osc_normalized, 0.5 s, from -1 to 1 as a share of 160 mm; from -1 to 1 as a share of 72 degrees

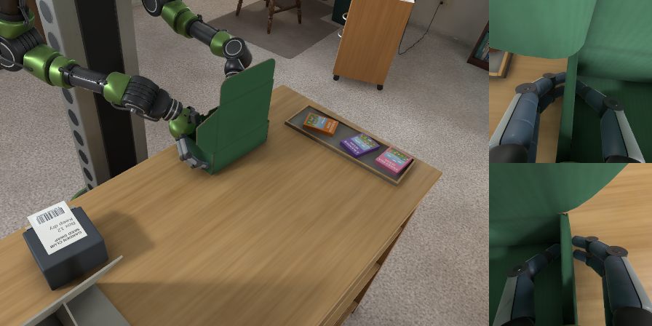R 465 -53 31, 73 -2 -68, -2 -100 0, 14, tips 0 -21 144, 12 10 144, -12 10 144. L 464 158 27, 73 1 -68, 1 -100 -1, 5, tips 0 10 145, 12 -12 147, -12 -12 147. Base. Camera 1005 -579 746, -45 57 -68, 73 68 9

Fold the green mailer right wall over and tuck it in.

[-0.003, 0.003, -0.054, 0.000, 0.000, 0.000, 0.78, 0.000, 0.000, 0.000, 0.000, 0.000, 0.000, 0.000, 0.000, 0.000, -0.002, -0.001, 0.001, 0.000, 0.000, 0.000, 1.00, 0.000, 0.000, 0.000, 0.000, 0.000, 0.000, 0.000, 0.000, 0.000, 0.000, 0.000, 0.000]
